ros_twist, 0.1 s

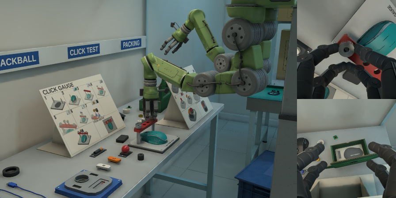R 603 -352 365, 67 -6 -74, -9 -100 0, 74, tips 18 -45 146, 18 45 147, -18 45 147, -18 -45 147. L 499 86 99, 0 0 -100, -63 77 -1, 20, tips 19 18 146, 18 -18 146, -18 -5 145, -18 5 145. Base. Camera -142 1380 562, 43 -86 -25, -89 -45 1

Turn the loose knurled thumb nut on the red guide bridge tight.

right_twist: {linear: {x: 0.000, y: 0.000, z: 0.000}, angular: {x: 0.00, y: 0.00, z: 0.00}}
right_gripper: {position: 0.075}
right_thumb: {thumb_x: 0.000, thumb_y: 0.000, thumb_z: 0.000}
right_index: {index_x: 0.000, index_y: 0.000, index_z: 0.000}
right_middle: {middle_x: 0.000, middle_y: 0.000, middle_z: 0.000}
right_ring: {ring_x: 0.000, ring_y: 0.000, ring_z: 0.000}
left_twist: {linear: {x: 0.013, y: -0.039, z: 0.000}, angular: {x: 0.01, y: 0.04, z: -1.76}}
left_gripper: {position: 0.006}
left_thumb: {thumb_x: 0.000, thumb_y: 0.000, thumb_z: 0.000}
left_index: {index_x: 0.000, index_y: 0.000, index_z: 0.000}
left_middle: {middle_x: 0.000, middle_y: 0.000, middle_z: 0.000}
left_ring: {ring_x: 0.000, ring_y: 0.000, ring_z: 0.000}
cmd_vel: {linear: {x: 0.000, y: 0.000}, angular: {z: 0.00}}
